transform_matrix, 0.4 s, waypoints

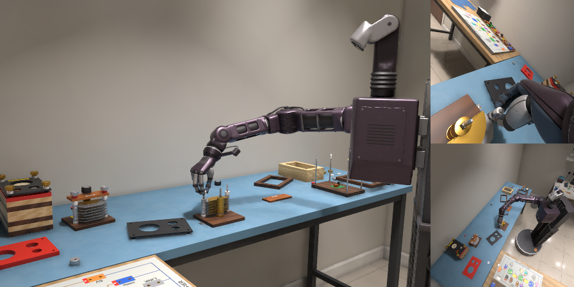R 579 10 102, -1 1 -100, 31 95 1, 8, tips 13 28 104, 20 48 105, 5 50 105, -8 33 50, -17 32 47. Base. Camera 31 1162 455, 40 -90 -15, -91 -41 1
matrix: -0.952 0.306 -0.013 0.579 0.305 0.952 0.015 0.010 0.017 0.010 -1.000 0.102; gripper: 0.008; thumb: 0.013 0.028 0.104; index: 0.020 0.048 0.105; middle: 0.005 0.050 0.105; ring: -0.008 0.033 0.050; little: -0.017 0.032 0.047
base: 0.000 0.000 0.000

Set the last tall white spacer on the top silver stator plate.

matrix: -0.952 0.306 -0.011 0.580 0.306 0.952 0.012 0.010 0.014 0.008 -1.000 0.088; gripper: 0.000; thumb: 0.014 0.041 0.100; index: 0.018 0.041 0.103; middle: 0.005 0.044 0.102; ring: -0.008 0.034 0.050
